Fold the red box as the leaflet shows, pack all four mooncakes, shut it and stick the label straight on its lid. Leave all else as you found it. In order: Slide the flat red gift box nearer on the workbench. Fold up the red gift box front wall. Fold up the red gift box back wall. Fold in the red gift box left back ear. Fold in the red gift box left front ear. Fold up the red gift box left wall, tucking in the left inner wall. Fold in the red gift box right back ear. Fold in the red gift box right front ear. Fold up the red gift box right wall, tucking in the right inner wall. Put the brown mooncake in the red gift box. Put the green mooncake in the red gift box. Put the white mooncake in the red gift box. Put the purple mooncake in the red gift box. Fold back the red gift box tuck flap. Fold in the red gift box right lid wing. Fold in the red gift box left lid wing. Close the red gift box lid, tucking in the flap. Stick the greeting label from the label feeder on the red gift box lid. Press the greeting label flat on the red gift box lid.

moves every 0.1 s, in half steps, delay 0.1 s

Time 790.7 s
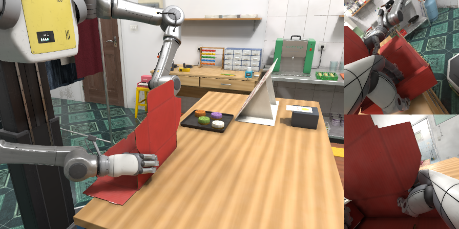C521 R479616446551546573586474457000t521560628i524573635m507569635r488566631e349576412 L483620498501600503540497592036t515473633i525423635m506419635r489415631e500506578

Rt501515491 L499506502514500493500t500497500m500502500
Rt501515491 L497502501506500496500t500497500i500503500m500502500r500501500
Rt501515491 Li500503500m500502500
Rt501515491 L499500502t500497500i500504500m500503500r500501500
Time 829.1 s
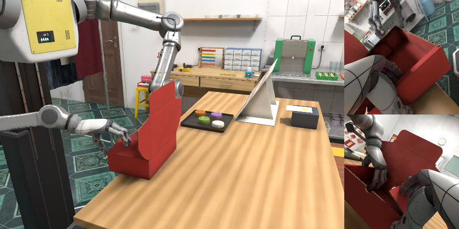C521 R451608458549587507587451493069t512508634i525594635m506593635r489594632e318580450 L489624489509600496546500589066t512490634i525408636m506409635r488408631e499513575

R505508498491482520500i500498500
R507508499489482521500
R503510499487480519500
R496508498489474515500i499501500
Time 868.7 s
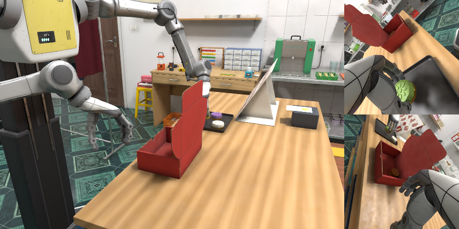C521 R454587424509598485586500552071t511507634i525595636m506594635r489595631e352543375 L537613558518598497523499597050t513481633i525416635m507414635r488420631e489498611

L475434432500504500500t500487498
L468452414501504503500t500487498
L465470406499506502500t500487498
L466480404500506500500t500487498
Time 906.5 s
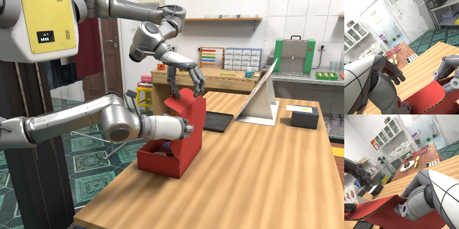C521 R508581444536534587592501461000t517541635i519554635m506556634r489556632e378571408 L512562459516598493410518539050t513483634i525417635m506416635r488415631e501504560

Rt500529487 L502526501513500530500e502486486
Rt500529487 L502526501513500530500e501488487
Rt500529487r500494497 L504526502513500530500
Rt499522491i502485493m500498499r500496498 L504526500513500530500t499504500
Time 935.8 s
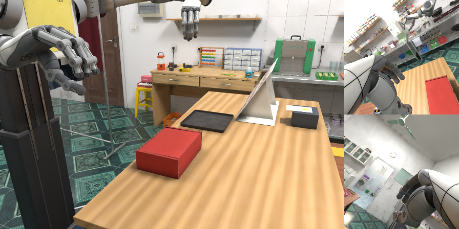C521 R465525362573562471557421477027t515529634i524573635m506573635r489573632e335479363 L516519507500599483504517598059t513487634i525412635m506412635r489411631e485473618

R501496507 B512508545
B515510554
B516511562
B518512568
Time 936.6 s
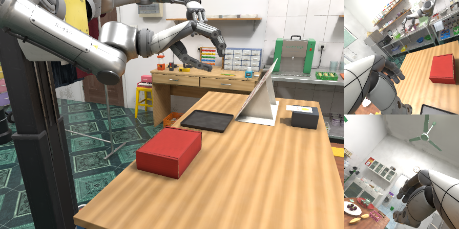C521 R530525414579562499562421499027t515529634i524573635m506573635r489573632e404478368 L526520568506598484469517593059t513487634i525412635m506412635r489411631e460473658

B522515583
B521515582
B520515579
B520514576
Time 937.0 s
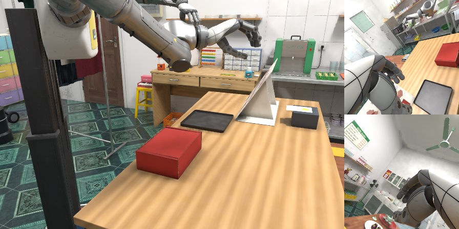C521 R561526461576562518560421514027t515529634i524573635m506573635r489573632e450478385 L520520609509598485447517583059t513487634i525412635m506412635r489411631e434473680

B519513572
B518511567
B516510559
B514509552
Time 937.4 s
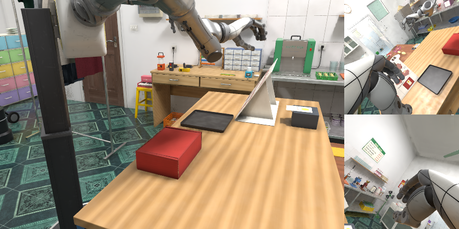C521 R578525505571562533556421526027t515529634i524573635m506573635r489573632e486478409 L507520642512598488431518570059t512487634i525412635m506412635r489411631e407473693

B511508543
B509506534
B507504524
B504502514
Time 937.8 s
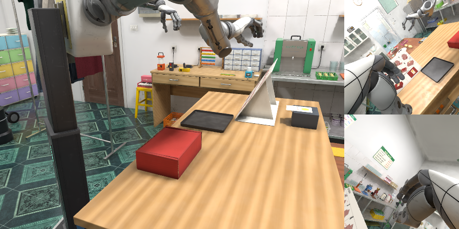C521 R583525532567562541553421532027t515529634i524573635m506573635r489573632e505478427 L497520659514598489423518562059t513487634i525412635m506412635r489411631e390473699

hold
hold
hold
hold
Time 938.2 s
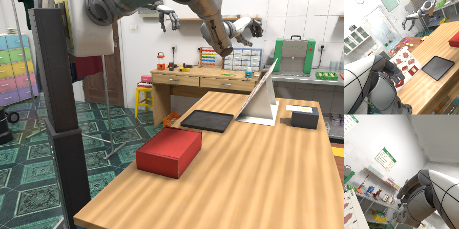C521 R584525535566562542552421533027t515529634i524573635m506573635r489573632e508478431 L495520661514598489422517560059t513487634i525412635m506412635r489411631e386473700

hold
hold
hold
hold
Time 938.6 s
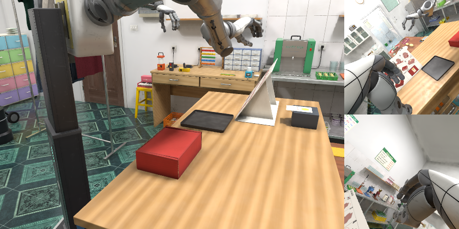C521 R584525535566562542552421533027t515529634i524573635m506573635r489573632e508478431 L495520661514598489422517560059t513487634i525412635m506412635r489411631e387473700

hold
L496500498
R498504499e504512502 L498506499e506510501
R497514501e504522502 L497514501e506518501
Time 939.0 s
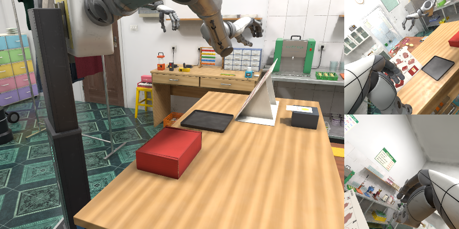C521 R584525535566562542552421533027t515529634i524573635m506573635r489573632e508478431 L495520661514598490422517560059t513487634i525412635m506412635r489411631e387474700

R497524501e504532502 L497524501e504528500
R497532501e504538502 L497532501e504536500
R496540498e504544502 L496540498e504542500
R496546498e504550502 L496548498e504546500
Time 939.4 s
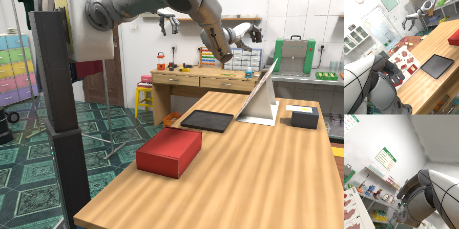C521 R584532535566562542552421533027t515529634i524573635m506573635r489573632e509484431 L495526661514598490422517560059t513487634i525412635m506412635r489411631e387479700

R496548498e504554502 L496550498e504548500
R498546499e504554502 L498546499e504550500
R498544499e504552502 L497544501e504550500
R497544501e504550502 L496544500e504548500
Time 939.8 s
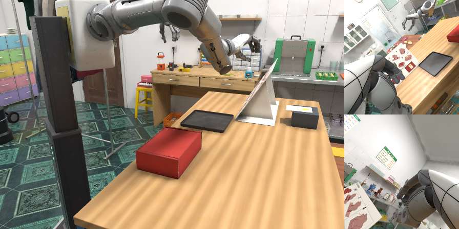C521 R584542535566562542552421533027t515529634i524573635m506573635r489573632e509494431 L496537661514598490422517560059t513487634i525412635m506412635r489411631e387488700

R496542500e504548502 L496542500e504546500
R496538500e502546501 L496538498e504544500
R498542499e504548502 L498544499e506546501
R498538499e504546502 L498540499e504544500
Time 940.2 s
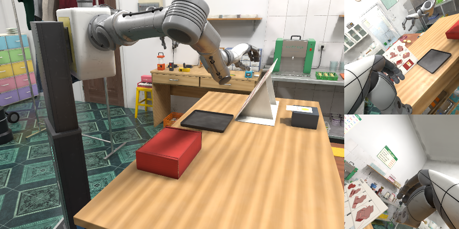C521 R583552535566562542552421533027t515529634i524573635m506573635r489573632e509503431 L495546661514598490422517560059t513487634i525412635m506412635r489411631e387498700

R498538499e502546501 L497540501e504544500
R496540498e502548501 L496542500e504546500
R496540498e504546502 L496542498e504544500
R497538501e504544502 L498538499e504540500
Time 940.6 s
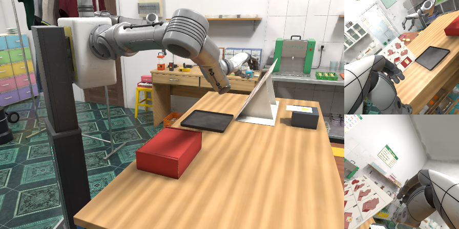C521 R584561535566562542552421533027t515529634i524573635m506573635r489573632e509512431 L495555661514598490422517560059t512487634i525412635m506412635r489411631e387507700

R497540501e504546502 L498538499e504544500
R498542499e502548501 L497540501e504546500
R498540499e502548501 L497542501e504546500
R496542498e502548501 L498544499e504548500
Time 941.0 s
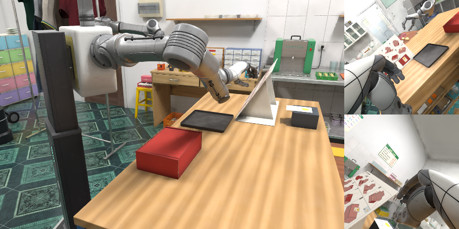C521 R584570535566562542552421533027t515529634i524573635m506573635r489573632e509521431 L495564661514598489422517560059t513487634i525412635m506412635r489411631e387516700

R496544500e504550502 L496544498e504548500
R497542501e504550502 L496542498e504546500
R498542499e504548502 L497542501e504546500
R498540499e502546501 L497542501e504546500
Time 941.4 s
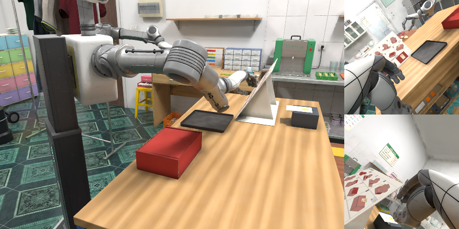C521 R583579535566562542552421533027t515529634i524573635m506573635r489573632e509531431 L495574661514598490422517560059t513487634i525412635m506412635r489411631e387525700

R498540499e502548501 L498542499e504546500
R498536499e502546501 L498538499e504544500
R498530499e500538500 L498530499e504540500
R496520500e502530501 L496520500e503530499
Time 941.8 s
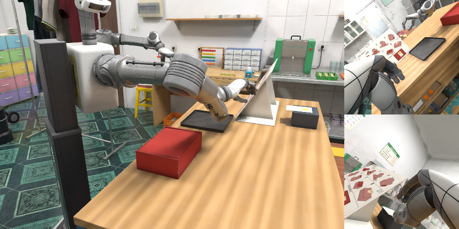C521 R584588535566562542552421533027t515529634i524573635m506573635r489573632e509540431 L495582661514598490422517560059t513487634i525412635m506412635r489411631e387535700

R496512500e502520501 L496512500e503518499
hold
R498500499
hold
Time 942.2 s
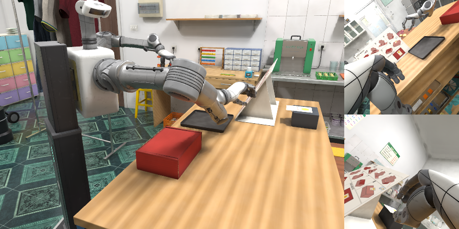C521 R583590535566562542552421533027t515529634i524573635m506573635r489573632e508544431 L495585661514598489422517560059t513487634i525412635m506412635r489411631e387539700

hold
R539514515500502500500
R582526532
R599532539500502500500
R594528535500504500500e548572550
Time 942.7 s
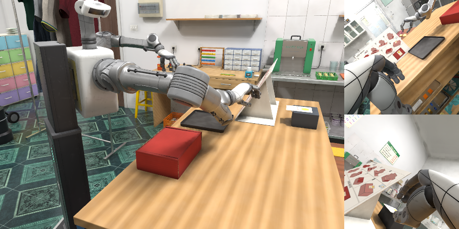C521 R592593538566562542553421533027t515529634i524573635m506573635r489573632e513551434 L495585661514598490422517560059t513487634i525412635m506412635r489411631e387538700

R584524533e545560552
R578522532501504498500e541556555
R577524529e537554556
R575522529498504499500e535552559
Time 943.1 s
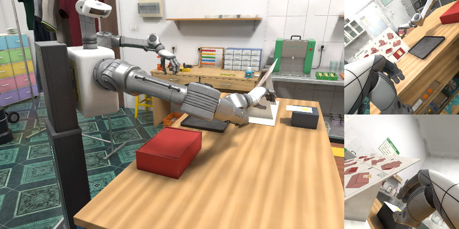C521 R611599545567562541553421531027t515529634i524573635m506573635r489573632e522564444 L495585661514598490422517560059t513487634i525412635m506412635r489411631e387538700

R569520526498504499500e531544558
R558518523501504498500e527536553
R534510513e517524536
R511500505e506512516
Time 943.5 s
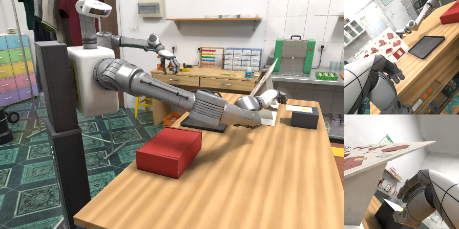C521 R626604551568562539554421531027t515529634i524573635m506573635r489573632e528573455 L495585661514598490422517560059t513487634i525412635m506412635r489411631e387538700

hold
hold
hold
hold
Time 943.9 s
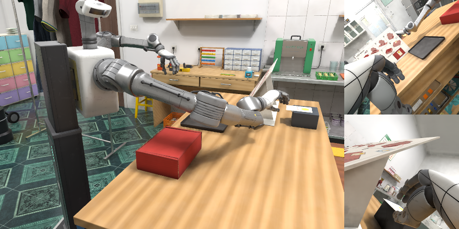C521 R628604551569561539554421530027t515529634i524573635m506573635r489573632e529574457 L495585661514598490422517560059t513487634i525412635m506412635r489411631e386538700

R500500500
hold
hold
R497498501
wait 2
R525512507
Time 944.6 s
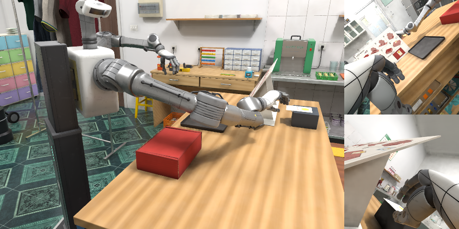C521 R628605552569561539554421530027t515529634i524573635m506573635r489573632e529574457 L495585661514598490422517560059t513487634i525412635m506412635r489411631e386538700

R549524513
R553524514
R541510511
R529500508
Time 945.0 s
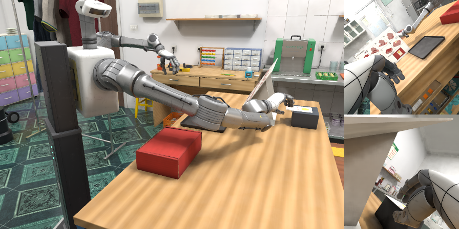C521 R637609554569562539554421530027t515529634i524573635m506573635r489573632e531580464 L495585661514598490422517560059t513487634i525412635m506412635r489411631e386538700

R519494506
R507496503
hold
hold
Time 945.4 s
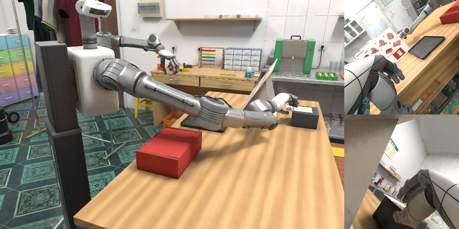C521 R642609555569561539554421530027t515529634i524573635m506573635r489573632e533582469 L495585661514598490422517560059t513487634i525412635m506412635r489411631e386538700

Rt500502500i500499500r500498500
Rt501505500i500496500m500496500r500494500
hold
Rt501505500i500495500m500496500r500494500
Rt501504500i500495500m500496500r500494500
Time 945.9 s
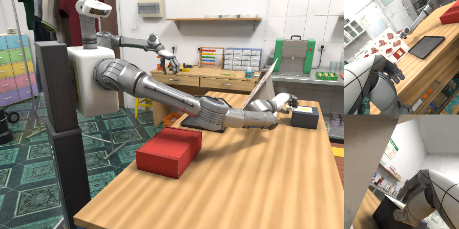C521 R642609555569561539554421530020t516533634i524570635m506570635r489568632e533582469 L495585661514598490422517560059t512487634i525412635m506412635r489411631e386538700

Rt501504500i500495500m500496500r500494500
Rt501504500i500495500m500496500r500494500
Rt501504500i500495500m500496500r500494500
Rt501504500i500495500m500496500r500494500
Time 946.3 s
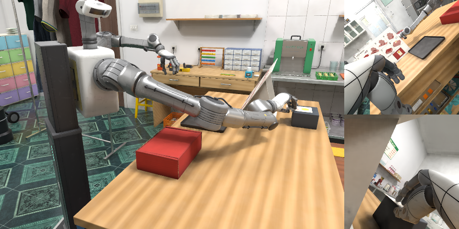C521 R642609555569561539554421530010t516538634i524564635m506565635r489561632e533582469 L495585661514598490422517560059t512487634i525412635m506412635r489411631e386538700

Rt501504500m500496500r500498500
Rt500499500i500500499m500496501
Rm500496500r500500499
Rt500503499i500496499m500500499r500497499
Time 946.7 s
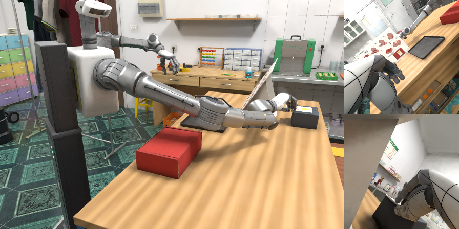C521 R642609555569561539553421530005t517540635i525561636m506561636r489559632e533582469 L495585661514598490422517560059t513487634i525412635m506412635r489411631e386538700

Rt501510497i500494499
Rt502514496i499492498m500498498r500498499
Rt501509497i499495498m500498499r500497499
Rt500505499i499495498r500496498
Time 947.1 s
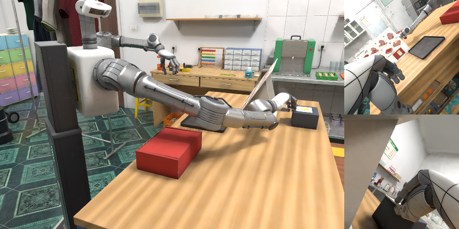C521 R642609555569561539553421530001t517543633i525559635m506561635r489559632e533582469 L495585661514598490422517560059t512487634i525412635m506412635r489411631e386538700

Rt500506498i499494498m500498499
Rt500507498i499493498
Rt500509497m500497499
Rt500508497
